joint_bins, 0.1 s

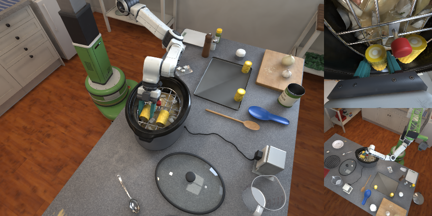R joints 19 73 65 72 -69 -74 6, 671 -589 161, 1 -56 -83, 100 1 0, 46. Torso joints 459. Base. Camera 916 -1010 886, -21 53 -82, 94 33 -3

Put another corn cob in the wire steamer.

128 127 128 128 129 129 128 154 128 128 128 128
